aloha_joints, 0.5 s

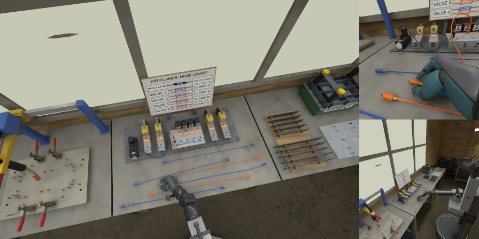R joints -8 76 44 44 -33 1, 678 207 16, 7 68 -73, 99 -11 0, 5, tips 15 31 122, 16 65 123, 6 36 86, -8 31 78, -18 32 70. Torso joints 633. Base. Camera 493 103 1165, 47 -7 -88, -19 -98 -2
[-0.142, 1.321, 0.044, 0.764, -0.574, 0.025, 0.05, 0.015, 0.031, 0.122, 0.016, 0.065, 0.123, 0.006, 0.036, 0.086, -0.008, 0.031, 0.078, -0.018, 0.032, 0.070, 0.633, 0.000, 0.000, 0.000]

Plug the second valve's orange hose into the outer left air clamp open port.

[-0.142, 1.305, 0.046, 0.779, -0.562, 0.006, 0.05, 0.015, 0.030, 0.122, 0.016, 0.064, 0.123, 0.006, 0.036, 0.086, -0.008, 0.031, 0.078, -0.018, 0.033, 0.070, 0.633, 0.000, 0.000, 0.000]
